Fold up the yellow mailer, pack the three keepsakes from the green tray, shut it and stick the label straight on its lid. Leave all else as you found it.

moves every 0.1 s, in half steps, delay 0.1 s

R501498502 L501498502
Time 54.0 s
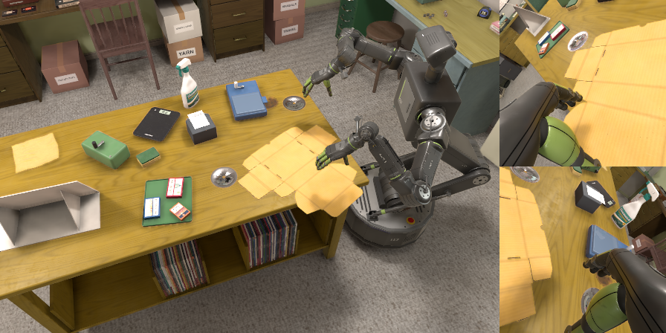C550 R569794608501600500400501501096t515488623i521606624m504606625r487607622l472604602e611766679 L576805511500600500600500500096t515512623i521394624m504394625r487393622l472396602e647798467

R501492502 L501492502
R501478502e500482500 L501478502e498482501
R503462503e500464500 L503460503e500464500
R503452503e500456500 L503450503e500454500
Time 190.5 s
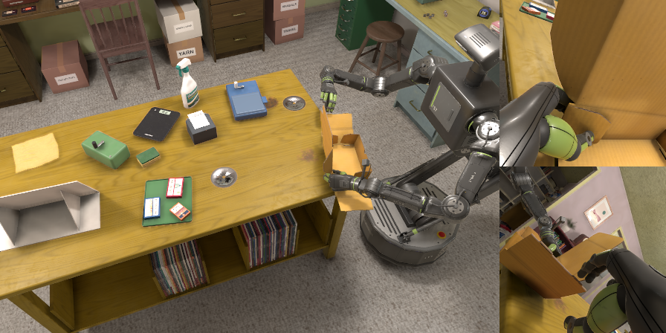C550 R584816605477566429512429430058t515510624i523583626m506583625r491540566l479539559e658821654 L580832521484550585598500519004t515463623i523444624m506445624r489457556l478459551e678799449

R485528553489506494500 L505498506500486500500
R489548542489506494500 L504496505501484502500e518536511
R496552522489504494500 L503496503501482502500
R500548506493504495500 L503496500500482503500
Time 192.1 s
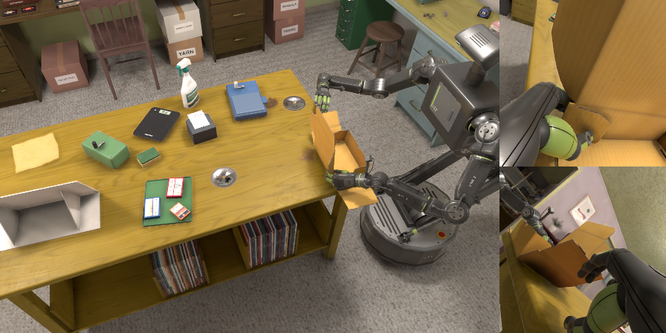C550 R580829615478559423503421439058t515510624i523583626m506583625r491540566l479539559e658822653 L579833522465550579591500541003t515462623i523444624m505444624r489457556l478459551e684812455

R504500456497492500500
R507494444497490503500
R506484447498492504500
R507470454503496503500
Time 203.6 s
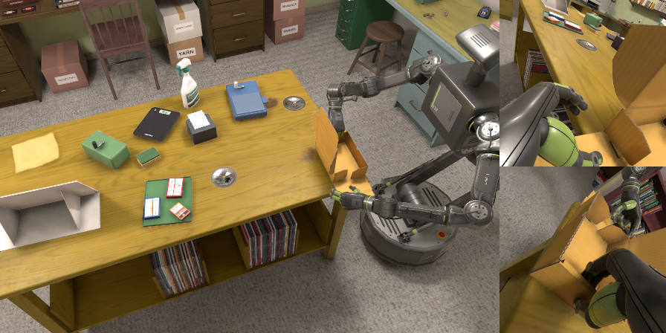C550 R587831572476597493526500403005t513537622i523557625m505557623r490543556l478542551e640813642 L588829496483550585598500520062t515492624i524415625m506414625r490460566l478461559e690792439

Rt500497500i500503500m500503500
hold
hold
hold
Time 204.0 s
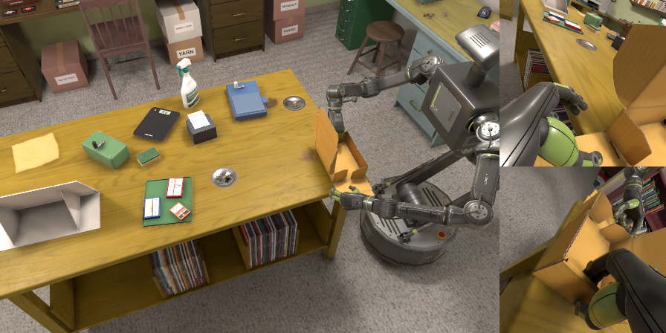C550 R587833573477597494526500403010t513535622i523560625m505560623r490543556l478542551e640813642 L587830496483550585598500520062t515492624i524415625m506414625r490460566l478461559e690792439

R504502502
R501506502
R501510502
R501514502
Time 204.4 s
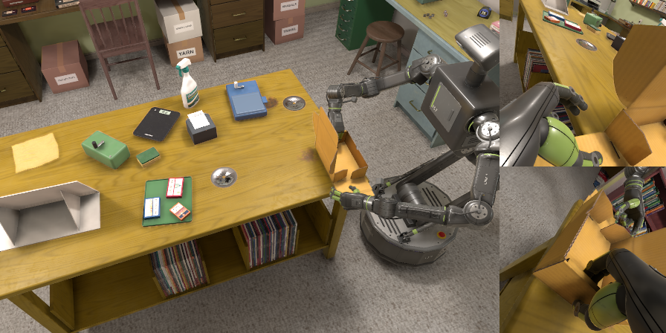C550 R587833573477597494526500403011t513534622i523560625m506560623r490543555l478542551e640813642 L588829496483550585598500520062t515492624i524415625m506414625r490460566l478461559e691792439

R503516503
R503518503r500500502
Rr500499502
hold
Rr500499503
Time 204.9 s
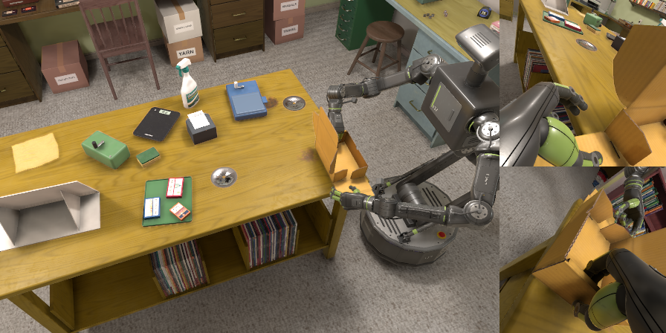C550 R587833572476597493526500403012t513534623i523560625m506560623r490543555l478542550e641814642 L588829496483550585598500520062t515492624i524415625m506414625r490460566l478461559e690792439

hold
R501520504t501501499
R501524504
R504528505r500500504
hold
Rt500501500
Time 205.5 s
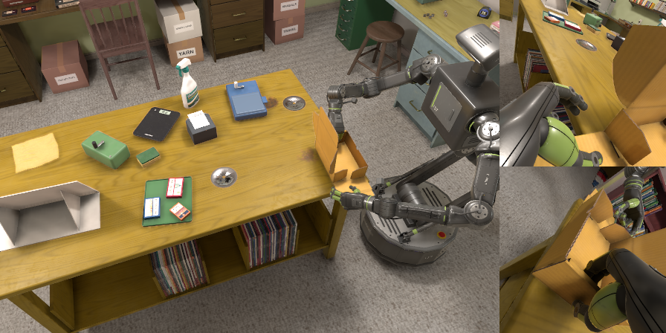C550 R587833572475597493526499403012t514534622i523560625m506560623r490543554l478542550e641814642 L588829496483550585598500520062t515492624i524415625m506414625r490460566l478461559e690792439

hold
hold
R502520506t501493501i500508500m500507501r500497507l500498504 L510492499490508506500t500497500i500502500m500501500
R502512506t501489502m500508501r500498512l500499503 L523484496479518513500t500491500i500504500m500504500r500500499l501500499
R501504504t502489502i501507500m501508501l501498506 L529478496476522515500t500497500i500502500m500502500r501500500l501500500
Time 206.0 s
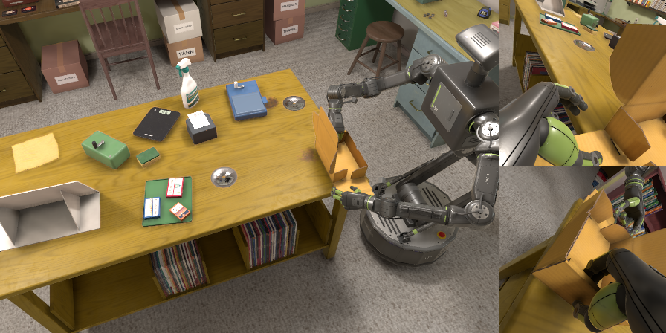C550 R587833573475597493526500403023t514528623i523566625m506566624r490540558l478541553e641814643 L590828495486556582599506513058t515489624i524417625m506416625r490460566l478461559e692791438

R500498506t501495502i501503501r500501515l500499503 L530478498475524517500t500491500i500505500m500505500r500500498l500499499
R501484504502500493500t500499501i501502501r499502512 L528478499475524517500t500503500i500499500m500500501r500500501l500500501
R505468503503500492500t500501500r499501510l500500502 L528478502476522515500i500499500m500499500
R510448502502500490500r500501506 L528476508476522515500m500498500
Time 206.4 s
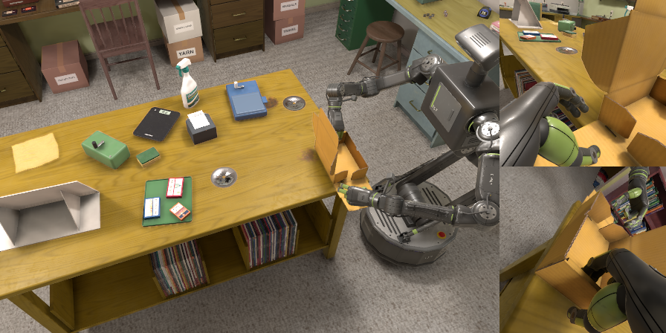C550 R587830573478597494526500403032t515523625i524570626m506570625r490541572l478540556e640812642 L596825495491567573598517496052t515486624i524419625m506418626r490460565l479461559e695789436

R514434498502500487500r500500498 L529476509475524517500
R519434476502502487500r500499495l500500501 L526476512475524517500
R521444448504504489500r500499494l500500501 L522476513476522515500
R522480422504504489500r500500496 L520478517476522515500
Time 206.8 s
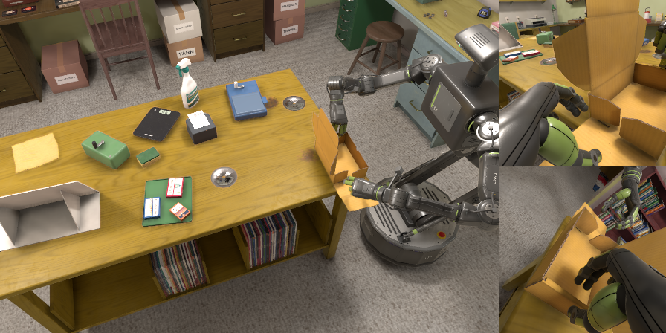C550 R591816568487599497524500403031t515524624i524570626m506570625r490541570l478540558e632806636 L602820497494581559592527473057t515489624i524417625m506417625r490460566l479461560e697784434

R520520413501506489500r500500498 L518480521476522515500e492480497
R515560429501506489500r500500498l501499501 L515482524476522515500
R509582452502506490500 L512482526476522515500
R504578478500504494500 L509486532476524515500
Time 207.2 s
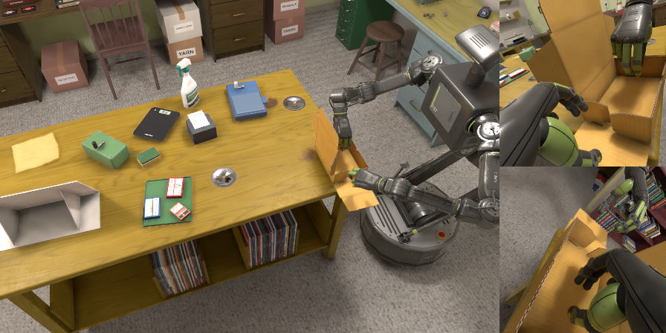C550 R595825553495600499521500402031t515524624i524570626m506570625r490541568l479539559e631808627 L605817500493589546584530455057t515489624i524417625m506417625r490460566l479461560e695781433

R502562493r500500499 L506488534476524515500
R500548500 L502490536475522517500
R501538502500500500500 L498494534475522517500
R501520502 L495498534476522515500
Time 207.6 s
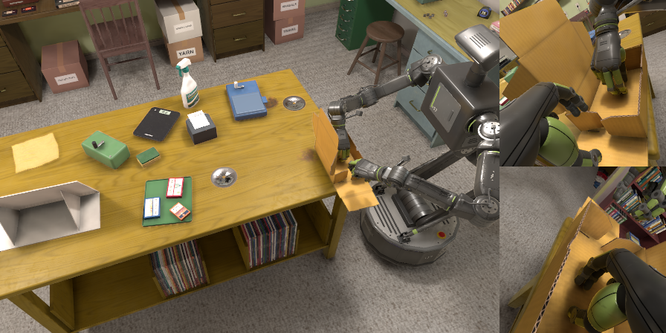C550 R595837551497600499520500402031t515524624i524569625m506570625r490541567l479539559e635814626 L605815506489595530571529436057t515489624i524417625m506417625r490460566l479461560e690780435

L491502535476522515500
R501520504i500501500 L486506533476522515500
L485508532476522515500
Ri499502500 L482508529476522515500
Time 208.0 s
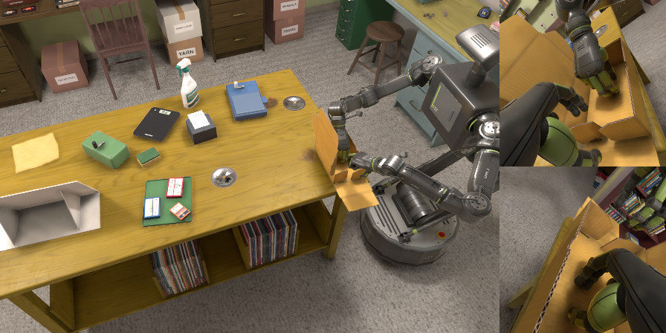C550 R595838551497600499520500402032t515523624i524569625m506570625r490541567l479539559e635814625 L602817513480597513554522419057t515489624i524417625m506417625r490460566l479461560e680780439

L484512527476522515500
Rt500503500i499500500m500499500r500500499 L487520519482516513500
R501518504t501507499i500497500m500497499r500500497l500501498 L491526514489510509500
Rt501509498i500496499m500496499l501500497 L495532507
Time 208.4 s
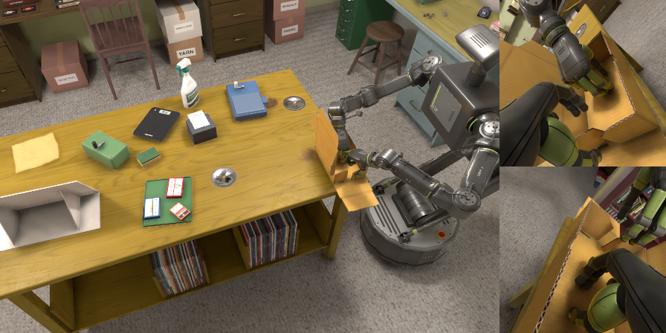C550 R595838551497600499520500402031t514524624i523569625m506569625r490541566l479539559e635814625 L599820517473596503542514410057t515489624i524417625m506417625r490460566l479461560e675780443

Rr500500497l501500497 L498536501
Rt501508499i499496500r500500497l501500498 L500536500500500500500
Rt501504500i499497500r500500497l501500498 L502534499e503506500
Rt501501500i499498500m500501500r500500497l500500498 L504520489e509500495
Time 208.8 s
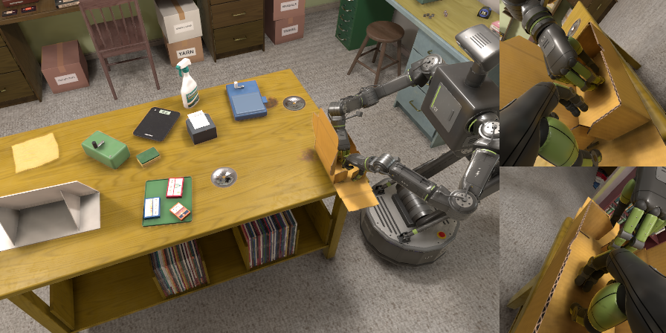C550 R595838550497600499520499402023t515529623i524568624m506566624r490540562l479539556e635814625 L599828517472596502541514410057t515489624i524417625m506417625r490460566l479461560e675784444

Rt501500501i500499501m500502501r500500497l500500498 L506504479
Rt501498501i500500501r500501498l500501499 L508500472
Rm500502501r500501500l500501500 L508498472
Rt500497500i500501500r500501501l500500502 L506498473
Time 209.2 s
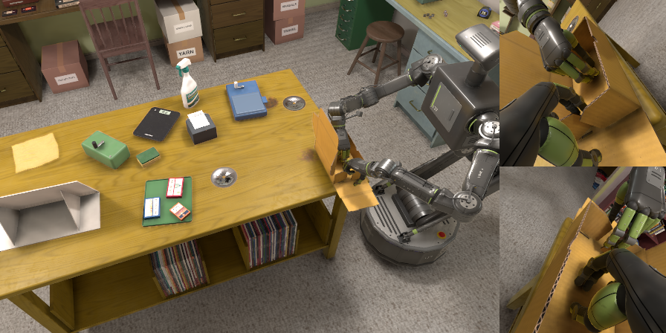C550 R595838550497600498520499402024t515529623i524568625m506567625r490541560l479540554e635814625 L600830512472596502541514410057t515489624i524417625m506417625r490460566l479461560e678783442

Rt500496501r500500502 L505498475
Rm500501500r500500502l500499502 L502498485
Rr500499502l501500502 L502494496
Rr500500502 L501472507
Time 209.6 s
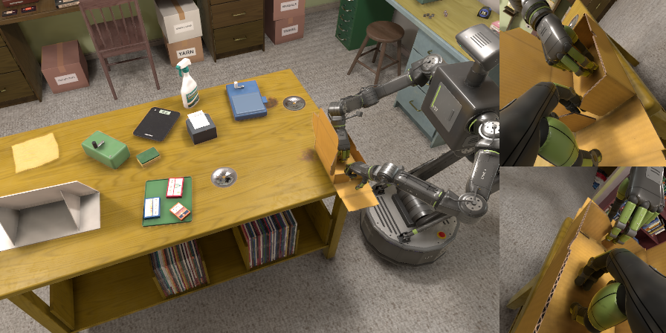C550 R595838550497600499520499402024t515529623i524568625m507569625r490541562l478539556e635814625 L601830508472596502541514410057t515489624i524417625m506417625r490460566l479461560e682783440

L501450507
Ri500502501r500500502l500500501 L507450483510500502500
Rt500495501 L516464454522500504500
L525482431532502506500
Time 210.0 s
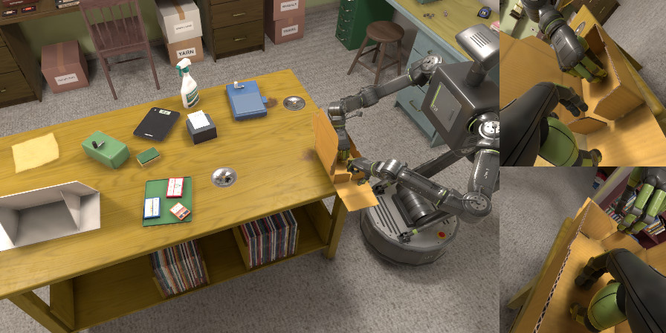C550 R595838551497600499520499402024t515530623i524568625m507569625r490541564l479540558e635814625 L602821506471595507541519411057t515489624i524417625m506417625r490460566l479461560e683780438

Rl500500501 L528498420535502507500
L530510416535500507500
L530516418535500507500
L531524423538502507500e556522494
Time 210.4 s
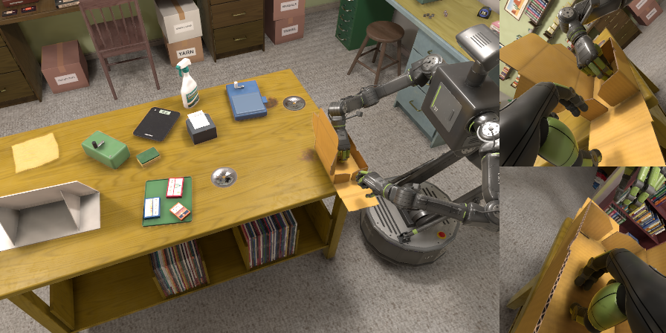C550 R595838550497600499520499402025t515529623i524567625m507569625r490541565l478539559e635814625 L609820489466589532538544418057t515489624i524417625m506417625r490460566l479461560e701784433

L529530424536502508500e544530502
L529538427536502508500e533552514
L527546437535502507500e520570525
L520552456529502506500e505572533
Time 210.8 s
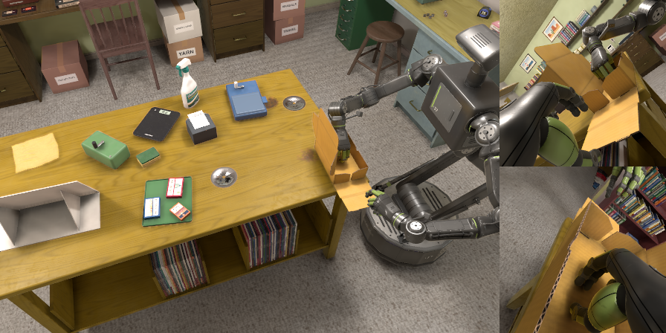C550 R595838550497600498520499402025t515529623i524567625m507569625r490541565l478540559e635814625 L616827473461574555533567434057t515489624i524417625m506417625r490460566l479461560e711791433

L513550475522502504500e494560532
L506530492e493536522
L501510502503500500500e495512507
Le500500500
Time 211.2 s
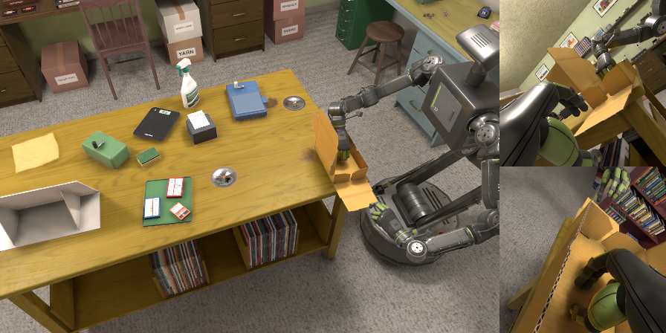C550 R595838550497600498520499402025t515529623i524567625m507569625r490541565l478540559e635814626 L618835468459564565530577443057t515489624i524417625m506417625r490460566l479461560e711804439

hold
L498502501
L499524493506502500500e486528520
L501548486513504502500e469552540
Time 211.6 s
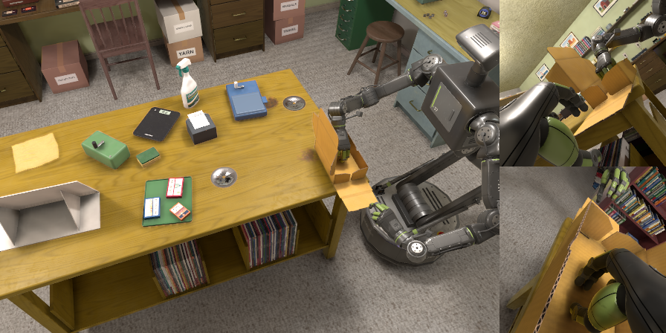C550 R595838550497600498520499402025t515529623i524567625m507569625r490541565l478540559e635814626 L618837467459563566530578445057t515489624i524417625m506417625r490460566l479461560e710806441

L499562487514504504500e458556550
L499564493514504504500e445550553
L496562501514504504500e435540557
L493558514513504502500e427524553
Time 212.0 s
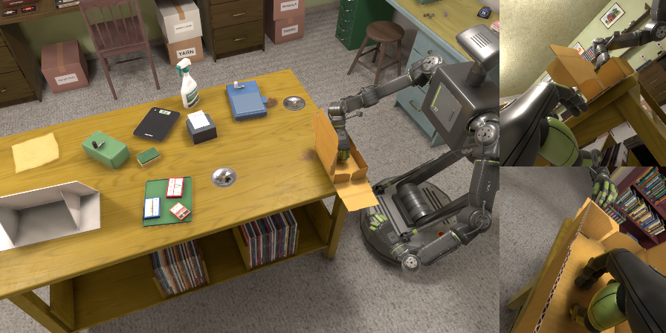C550 R595838550497600498520499402025t515529623i524567625m507569625r490541565l478540559e635814626 L618851465458553574525585453057t515489624i524417625m506417625r490460566l479461560e698817452

L489536533507502502500e461516534
L485510547e502516517
L487500552e521518509
L487492549
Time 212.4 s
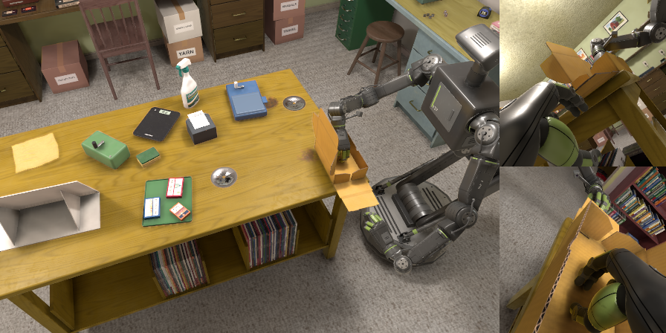C550 R595838550497600498520499402025t515529623i524568625m507569625r490541565l478540559e635814625 L616855473459550576524586456057t515489624i524417625m506417625r490460566l479461560e694820457

L491466532497500500500
L495438515496500501500
L497424508493496504500
L498422510490492506500
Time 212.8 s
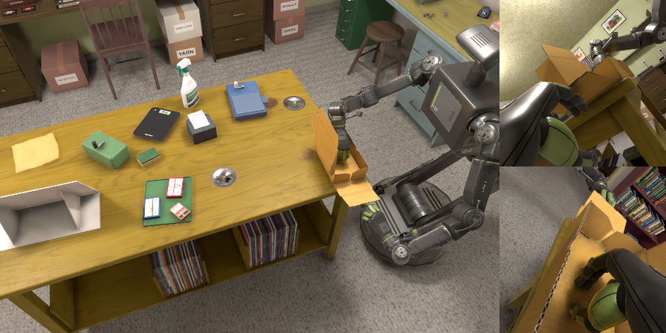C550 R595838550497600498520499402025t515529623i524567625m507569625r490541565l478540559e635814625 L614845479458553574524585453057t515489624i524417625m506417625r490460566l479461560e703821455

L499424517487488509500e552486471
L497428527488486511500e549484474
L495430534488488511500
L493432538487490509500
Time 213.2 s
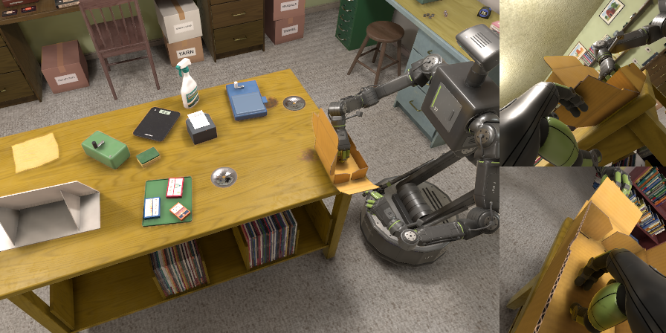C550 R595838550497600498520499402025t515529623i524567625m507569625r490541565l478540559e635814625 L613831482449556565523582447057t515489624i524417625m506418625r490460566l479461560e711818450

L490436543487494506500
L487444549489498502500
L485454553490500501500
L485464553490500501500e481482487
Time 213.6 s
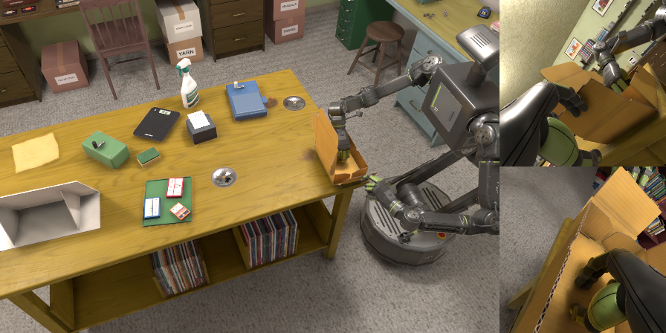C550 R595838550497600498520499402025t515529623i524567625m507569625r490541565l478540559e635814625 L610818493445561557523576440057t515489624i524417625m506418625r490460566l479461560e712813446

L485472553491500502500e476484491
L485476553493502501500
L482486555493502501500
L482496555493502501500i500498500
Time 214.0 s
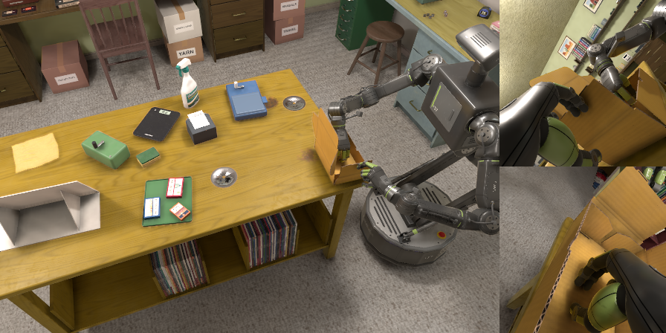C550 R595838551497600498520499402025t515528623i524567625m507569625r490541565l478540559e635814625 L607813503445564553522573435057t515489624i524419625m506417625r490460566l479461560e708811445

L483506557496504501500
L484514554496506501500i500498500
L485526547493506498500
L489532539490506498500
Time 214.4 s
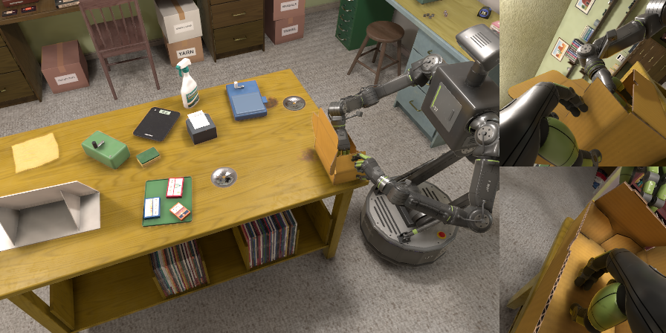C550 R595838551497600499520499402025t515528623i523566625m507569625r490541565l478540559e635814625 L603815514446566553520570432057t515489624i523418625m506417625r490460566l479461560e701813448

L494524524493504498500
L496512511496502498500i501498501
hold
hold
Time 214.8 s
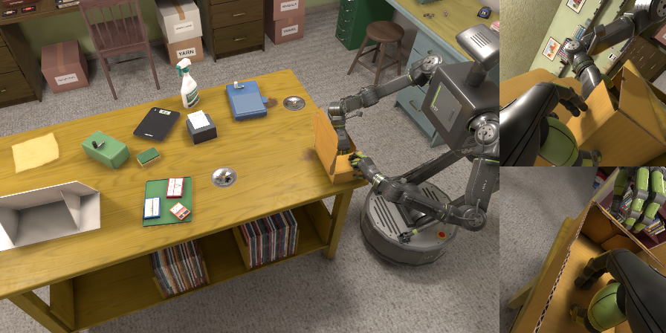C550 R595838551497600499520499402025t515528623i523566625m507569625r490541565l478540559e635814625 L602820518449569551519567428058t515489624i523416626m506417625r490460566l479461560e697814450

Li501500500
hold
L500502503497500500500t500495500i501503500m500505500
L498502507487500498500i500510500e488478486
L497504508478500496500t500495500m500505500
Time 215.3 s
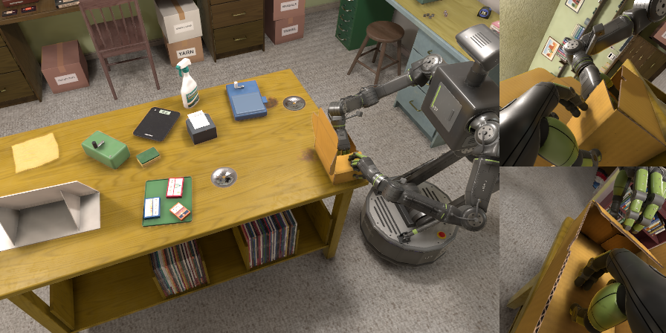C550 R595838551497600499520499402025t515528623i523566625m507569625r490541565l478540559e635814625 L602820518449570550519566427055t515487624i524416626m506419625r490460566l479461560e697814450

L497506508473500494500t500496500i500505500m500505500
L498508507472500492500t500496500i500506499m500504500
L498510507472500492500t500496500m500503500
L498512507471500494500r500500499l500500499
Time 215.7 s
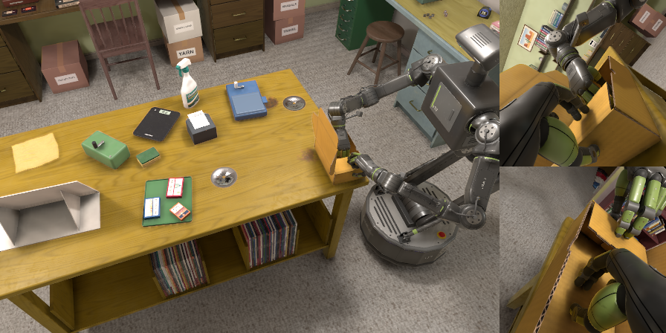C550 R595838551497600499520499402025t515528623i523566625m507569625r490541565l478540559e635814625 L601822519453581535522549416044t515482624i524422626m506425625r490460566l479461560e692806446

L498512507469502492500t501494499i499505499m500502499r500500498l500499498
L498512507470502489500i499506499m500503499r500500497l501500497
L498512507471502485500t501496499i500507499m500503499r500500497l501500497
L497512508471502482500m500503500r500500497l500500498
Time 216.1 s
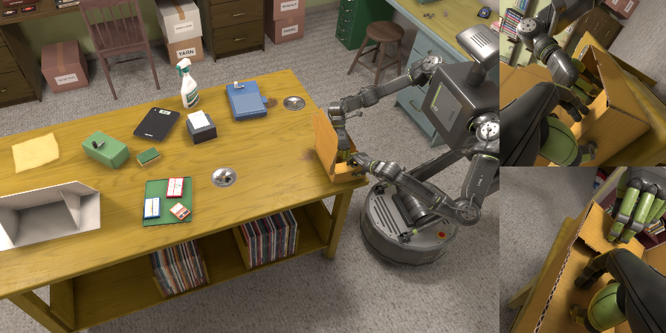C550 R595838551497600499520499402025t514528623i523566625m507569625r490541565l478540559e635814625 L601825519459590516525528407037t514478623i523424625m506428624r490460564l479461558e685800446

L497514508471502482500l500499498
L498514507473502484500t501497500r500499498l500499498
L498514507478502487500m500501500r500499498
L500512506485502489500t501499501l500499498
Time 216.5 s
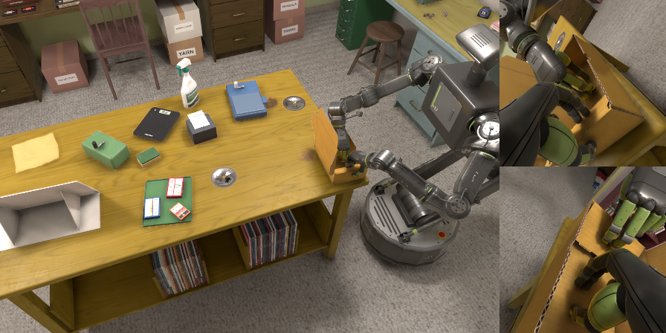C550 R595838551497600499520499402025t514528623i523566625m507569625r490541565l478540559e635814625 L601826519470595498526506404032t514477623i524428625m506430625r490459561l479460555e675796449

L501510504492502494500t501500501i500500501m500499500l500500499
L501508504497502497500t501501501i500499501l500500501
Lr500500501
Lt501501500m500499500r500500502l501501502
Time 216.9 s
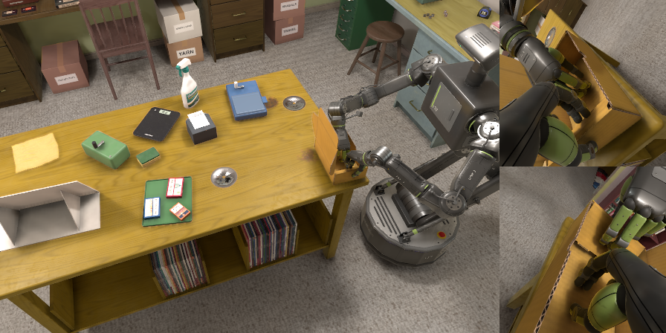C550 R595838551497600499520499402025t514528623i523566625m507569625r490541565l478540559e635814625 L601827520473596493525500403033t514478624i523430625m506429625r490459560l478460554e672794451

L501504502t501498499r500500503l501501502
L502504499504500499500t501495499i500501500m500502500
L502504496507500499500t501494499i500502500m500504500
L502504496508502501500i500503500m500503500
L502504496508502501500i500504500m500502500
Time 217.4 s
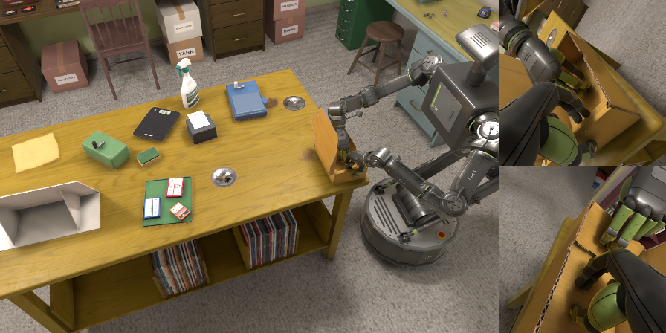C550 R595838551497600499520499402025t515528623i523567625m507569625r490541565l478540559e635814625 L601827519474596495526502403030t515476623i523430625m506431625r490459563l479461557e673795450

L502504496508500501500i500505499m500502499
L502504496508500501500t500497500m500503499
L503502495508500501500i500506499
L502502493507500499500
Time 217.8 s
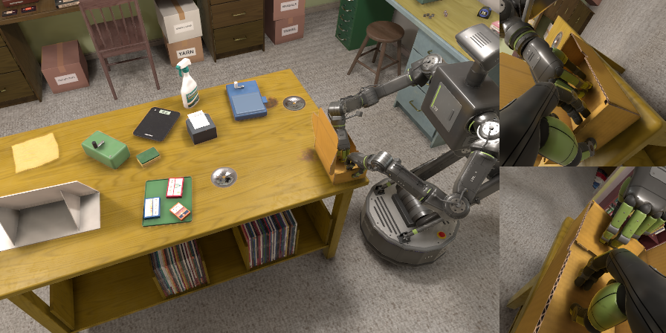C550 R595838551497600499520499402025t515528623i523567625m507569625r490541565l478540559e635814625 L601828518472596502525509404027t515473623i524430625m506432624r490459563l479461557e676796449

L502502493510502499500t501499500
L502502493510502499500
L503502492508500501500
L502500493508500501500i499505499
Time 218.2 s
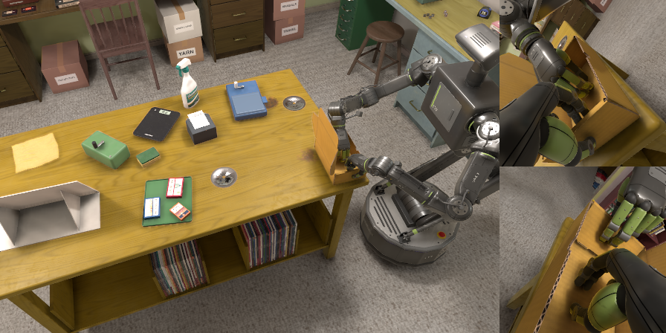C550 R595838551497600498520499402025t515529623i524567625m507569625r490541565l478540559e635814625 L601828517473596507525514404025t515472623i524431625m506433624r490459563l479461557e678797448

L502500493508500501500t500499500i499503499m500501500
L502498493508500501500t500496500i499505499m500503500r500500499
L500498494t500495499m500504499
Lt501495499i500507499m500505499l500500499
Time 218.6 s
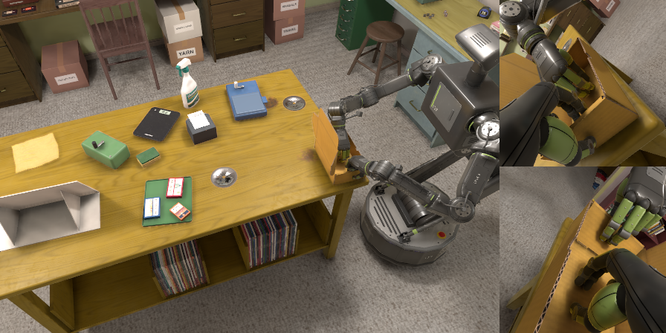C550 R595838550497600498520499402025t515529623i524568625m507569625r490541565l478540559e635814625 L602828516472595513525520405023t515470623i524430625m506432625r490459563l479461557e680799447

Lt501494499i499508499m500506499
Li499509498m500507498r499500499l500499499
Lt500493498i499509498m500507498
Lt501491498i499509498m499508498r500500499
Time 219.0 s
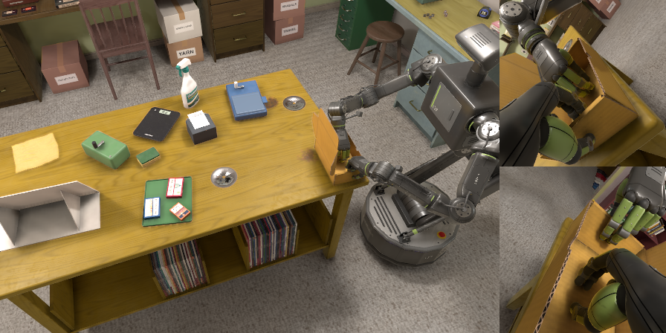C550 R595838550497600498520499402025t515529623i524568625m507569625r490541565l478540559e635814625 L602829516472595512525520405018t516467623i524433625m507435625r490459562l479460556e680799447

Lt501490497i499509498l500500499
L500494500504500502500t501489497i499509498m499508498r500499499
L502494499514500504500t501487496i499510497m500509497r500499498l500500499e516504491
L502494496525500507500t502486495i499510497m500510496
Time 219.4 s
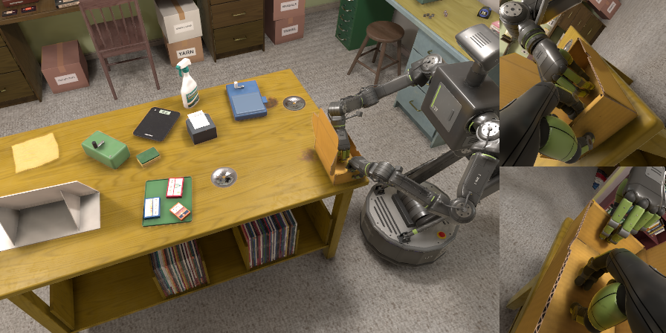C550 R595838550497600498520499402025t515529623i524568625m507569625r490541565l478540559e635814625 L602829516472595513525521405015t515466623i524436625m506436625r490459561l478460555e681799447

L502494493531500508500t502484495i498511497m500511496
L500494494528500508500t502484494m499512495l501500499
L500492497517500504500t502483494i498512496m499513494
Lt503482494i498513496m499514494r500500499
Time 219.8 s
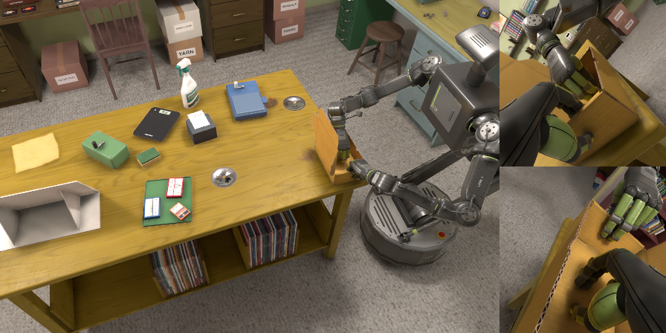C550 R595838550497600498520499402025t515529623i524568625m507569625r490541565l478540559e635814625 L602829515467589531523539411012t515464623i523437626m507437626r490458559l478460554e687803446

Lt503481493l500499499
Lt503480492i499511496m499513494
Lt503478491m499513494r499499499
Lt504477490i499510496
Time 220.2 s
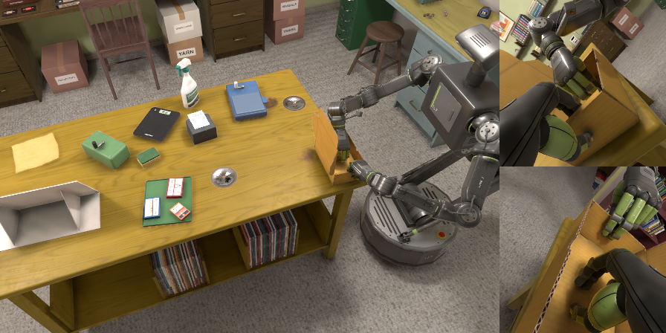C550 R595838550497600498520499402025t515529623i523568625m507569625r490541565l478540559e635814625 L602828515467588533523542412007t515463623i523442625m506440625r490458559l479459553e687804446

Lt504476490i498510497m500513494l500500499
L503494503497500500500t504476489i498511496m500514493r500500499
L502496506486500496500t503478491i498510497r500500498
L501498507475500493500t502481492i498508497m498512494l500499499
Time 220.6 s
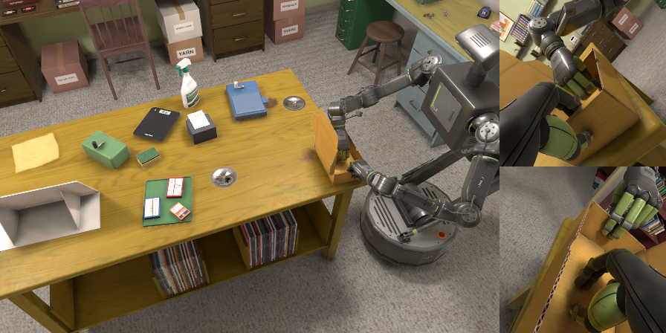C550 R595838550497600498520499402025t515528623i524567625m507569625r490541565l478540559e635814625 L602828515467589531523539411004t515462623i524443625m508442625r490458558l478459552e686802446

L499500508469500492500t502486495i498506498m498509496
L499504508468500494500t501490497i499503499m498506497r500499499
L501506507468500494500t501491497
L500508506469500492500t502489496
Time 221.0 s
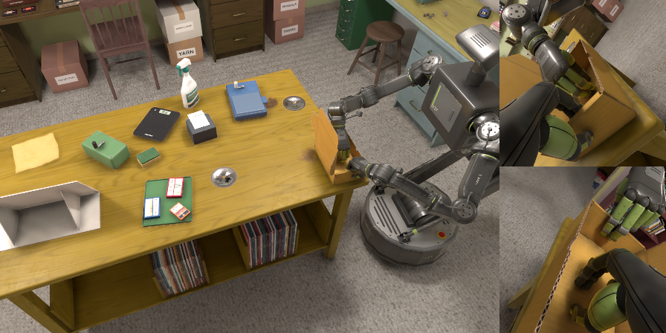C550 R595838551497600499520499402025t514528623i523567625m507569625r490541565l478540559e635814625 L602829516472596510525517405005t515463623i523443625m506443624r490457556l478458551e678797447

L500514506475500493500t502487496
L500518503482500495500t502485495i499504499
L501522502490500495500
L502528499
